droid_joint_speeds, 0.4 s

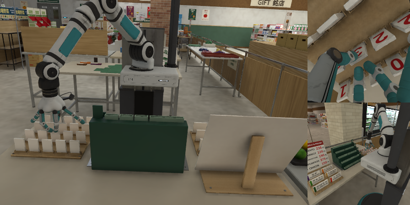R joints 38 42 97 0 42 -39, 501 -347 76, 0 1 -100, 100 0 0, 18, tips 0 -17 147, 113 -37 129, 10 14 146, -10 14 146, -111 -36 131. Torso joints 714. Base. Camera 1388 75 531, -94 1 -34, -1 100 4

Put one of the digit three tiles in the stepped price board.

[0.00, 0.13, -0.02, 0.00, -0.12, 0.00, 0.89, 0.000, 0.000, 0.000, 0.000, 0.000, 0.000, 0.000, 0.000, 0.000, 0.000, 0.000, 0.000, 0.000, 0.000, 0.000, 0.000, 0.000, 0.000, 0.000]
